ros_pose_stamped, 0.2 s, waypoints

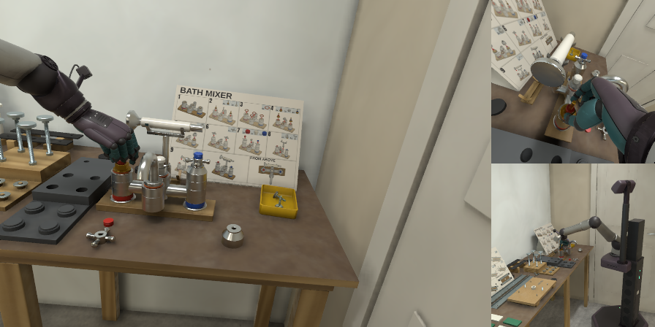R 587 159 126, 35 4 -94, 21 -98 3, 15, tips 15 25 124, 15 69 126, 6 43 73, -10 41 65, -22 39 59. Base. Camera 35 -284 407, 90 23 -36, 29 -95 12
pose: {position: {x: 0.5872, y: 0.1587, z: 0.1263}, orientation: {x: -0.978, y: -0.108, z: -0.180, w: 0.002}}
gripper: {position: 0.0155}
thumb: {thumb_x: 0.0152, thumb_y: 0.0252, thumb_z: 0.1239}
index: {index_x: 0.0152, index_y: 0.0685, index_z: 0.1255}
middle: {middle_x: 0.0063, middle_y: 0.0427, middle_z: 0.0726}
ring: {ring_x: -0.0098, ring_y: 0.0411, ring_z: 0.0649}
little: {little_x: -0.0216, little_y: 0.0389, little_z: 0.0590}
base: {forward: 0.0000, left: 0.0000, turn_left: 0.000}

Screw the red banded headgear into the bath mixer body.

pose: {position: {x: 0.5852, y: 0.1585, z: 0.1265}, orientation: {x: -0.908, y: -0.377, z: -0.175, w: 0.055}}
gripper: {position: 0.0161}
thumb: {thumb_x: 0.0154, thumb_y: 0.0253, thumb_z: 0.1240}
index: {index_x: 0.0154, index_y: 0.0686, index_z: 0.1255}
middle: {middle_x: 0.0063, middle_y: 0.0437, middle_z: 0.0746}
ring: {ring_x: -0.0098, ring_y: 0.0401, ring_z: 0.0655}
little: {little_x: -0.0207, little_y: 0.0386, little_z: 0.0595}
base: {forward: -0.0001, left: -0.0007, turn_left: 0.000}
